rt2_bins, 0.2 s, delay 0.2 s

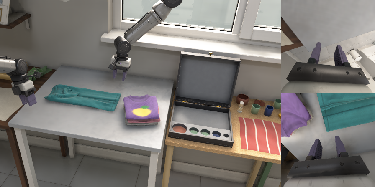R -46 -220 134, 4 7 -100, 94 34 7, 40. L 197 166 95, -26 1 -97, -97 3 26, 40. Base. Camera -792 833 895, 42 -72 -56, -85 -53 4

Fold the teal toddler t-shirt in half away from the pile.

0 128 128 115 128 128 128 147 128 128 115 128 128 128 146 128 128 128
